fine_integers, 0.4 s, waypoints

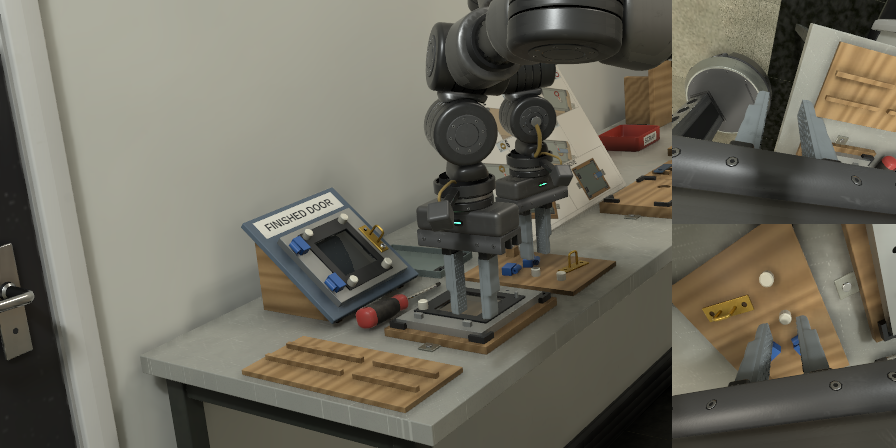R 395 -152 44, 0 0 -100, 70 71 0, 26. L 469 284 119, 0 0 -100, 87 -49 0, 31. Base. Camera 395 1465 560, 18 -95 -27, -98 -16 -11
39512,-15206,4399,11883,29038,-29,2578,46882,28364,11919,-27092,-15901,-8,3073,0,0,0

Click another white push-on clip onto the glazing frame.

39718,-15186,1737,11895,29046,-46,2577,46892,28357,11913,-27090,-15899,-11,3073,0,0,0
